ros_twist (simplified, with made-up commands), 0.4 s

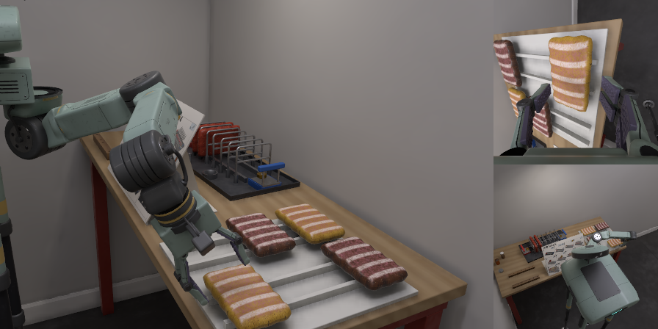R 470 -602 86, 50 3 -87, -87 -4 -50, 80. Base. Camera 218 -1184 505, 42 84 -34, 90 -43 5

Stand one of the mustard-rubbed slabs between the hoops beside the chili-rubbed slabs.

twist: {linear: {x: 0.041, y: 0.001, z: -0.061}, angular: {x: 0.00, y: 0.00, z: -0.02}}
gripper: {position: 0.080}
cmd_vel: {linear: {x: 0.000, y: 0.000}, angular: {z: 0.000}}
